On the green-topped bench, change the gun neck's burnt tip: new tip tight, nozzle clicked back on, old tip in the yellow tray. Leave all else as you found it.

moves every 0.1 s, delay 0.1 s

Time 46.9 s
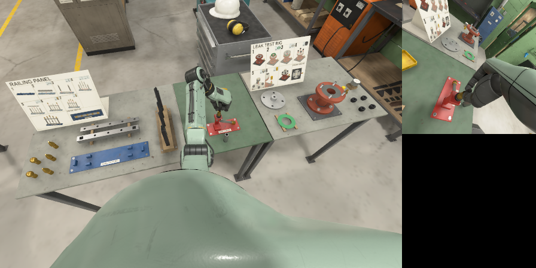C559 R527682401500600500598500520000t519543648i522568650m508552582r487548573e499643307

R500500499500460501500m500500496r500501497
R500500499501462500500
R500499499501463500500m500501497r500501497
R499500499501464500500
R500500500500465501500
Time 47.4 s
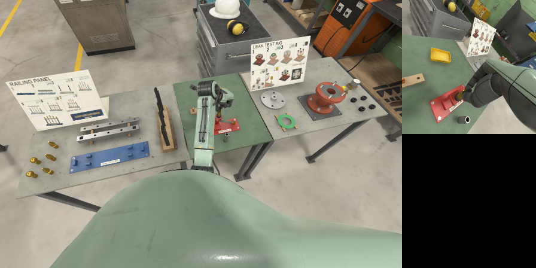C559 R527683401501600500559500581000t520543648i522568650m508553577r487550569e505652293

R500499499500466501500m500501499r500502499
R500500499501467501500
R500500500500467501500
R500499499500467501500
R500500499500466501500
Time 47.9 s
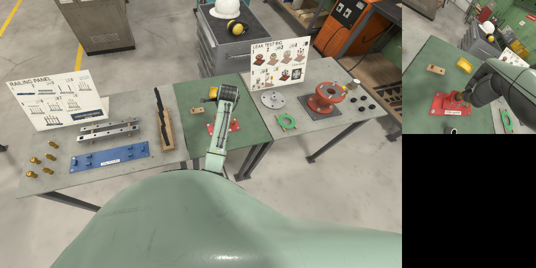C559 R527682402501600500505500600000t520543648i522568650m508554576r487552568e510652291

R500500500500466501500
R500499500499465501500
R500499500499464501500
R500500500499463501500
R501499499499463501500
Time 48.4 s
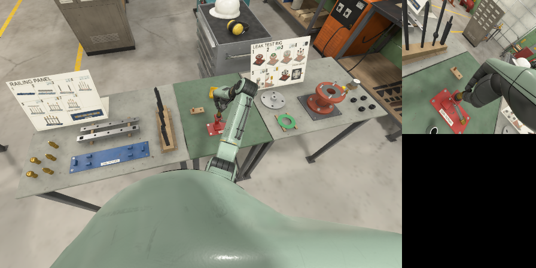C559 R527682402501600500435500576000t520543648i522568650m508554576r487552568e521644303

R500499500499462501500
R500499500499464501500
R501499499499468501500
R501499500499471500500
R500499500499474500500
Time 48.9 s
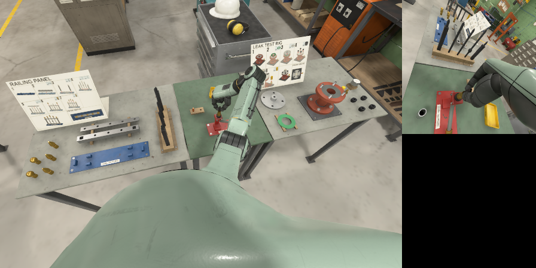C559 R527682401500600500402500521000t521543648i522568650m508554576r487552568e528627319

R500499500500484500500
R500499500500494500500
hold
hold
Rt500510497i502489497
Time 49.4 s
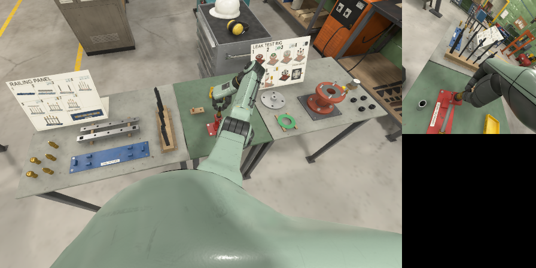C559 R527682402500600501400500506000t521543648i522568650m508554576r487552568e529621324

R500499500499501500500t500501500i500499500
R500499500499502500500t500499500i500501500
R500500500500504500500
R500500499500509500500t500500499i500500499
R500500499500515500500t500499500i500501500
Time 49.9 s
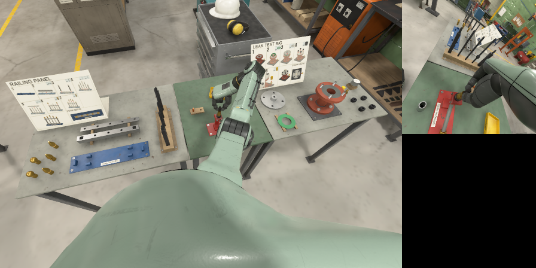C559 R527682401500600500401500514002t521540648i522570650m508554576r487552568e529624322

R500500500500522500500t500496500i499504500
R500500500500529500500t500495500i499506500m500499506r500498505
R500501499500532500500t499496500m500499505r500497508
R500501499500535500500t499499500m500499509r500497508
R500501499500537500500m499500505r500499506
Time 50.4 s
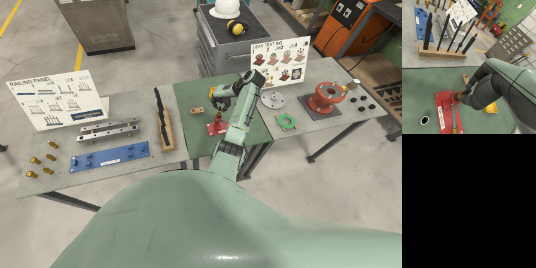C559 R527682402500600499419500559009t520536648i521576650m508553581r487549574e525636311

R500500499501537499500t500501500m499501505r500499504
R500500500501537499500m500500503
R499501500500536500500m500500503
R499501500500535499500m500500502r500500501
R499501500500534499500m500500502
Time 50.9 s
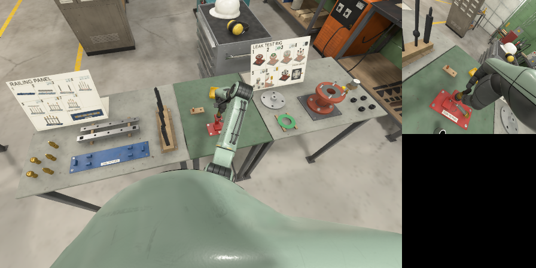C559 R527682401499600500483500599009t520536648i521576650m508553588r487548579e515651294

R499500500500534499500
R500500501500534499500
R500501501500534499500
R499501500499534499500
R499501500499533499500
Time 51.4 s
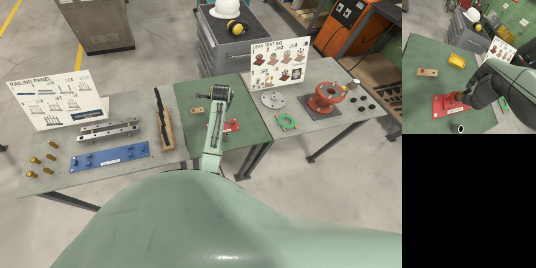C559 R527682401499600500547500588009t520536648i521576650m508553589r487548580e507653292

R500501500499534499500
R500501500499535499500
R499500501499537499500
R499500501499538499500
R499500500498539499500
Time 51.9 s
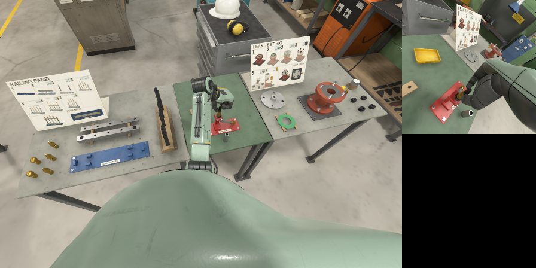C559 R527682402499600501593500538009t520536648i521576650m508553589r487548580e501647302

R500500500498540499500
R500499500499532499500
R500499500499516499500
hold
hold
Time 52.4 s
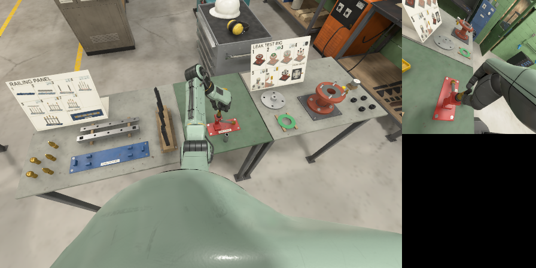C559 R527682401500600501600500493009t520536648i521576650m508553589r487548580e498638313

hold
hold
Ri500498500
Rt500504500i501495500
hold
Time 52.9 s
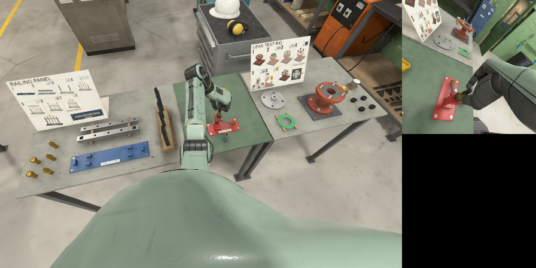C559 R527682401500600500600500494007t520537648i521574650m508553589r487548580e498638314

Rt500504500i501495500
Rt499504500i500495500
Ri500495500
Rt500499500i500499500
Rt501506498i501493497m500500499r500500499
Rt502514495i503486494m500499496r500500497
